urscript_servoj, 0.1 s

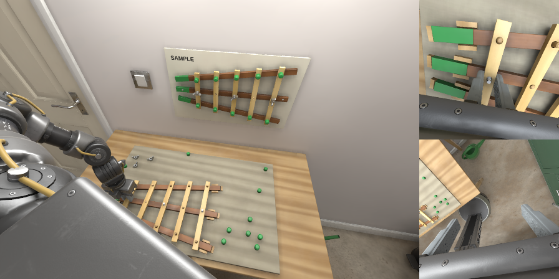R joints -29 140 46 109 -77 41 146, 454 -358 539, 0 0 -100, 0 -100 0, 110. L joints 59 82 -118 109 -34 -20 -49, 237 529 42, 0 0 -100, 39 -92 0, 19. Torso joints 925. Base. Head 33 47. Camera 118 44 781, 58 37 -73, 54 -84 0
servoj([-0.5108, 2.4446, 0.7950, 1.9085, -1.3485, 0.7079, 2.5497]) # right
rq_move(0) # right
servoj([1.0268, 1.4228, -2.0548, 1.9002, -0.5855, -0.3520, -0.8638]) # left
rq_move(211) # left
set_torso([0.925])
set_base([0.000, 0.000, 0.0000])
set_head([0.5714, 0.8128])

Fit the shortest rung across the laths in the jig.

servoj([-0.5118, 2.4458, 0.7952, 1.9075, -1.3482, 0.7081, 2.5499]) # right
servoj([1.0158, 1.4133, -2.0579, 1.8851, -0.5683, -0.3483, -0.8690]) # left
rq_move(255) # left
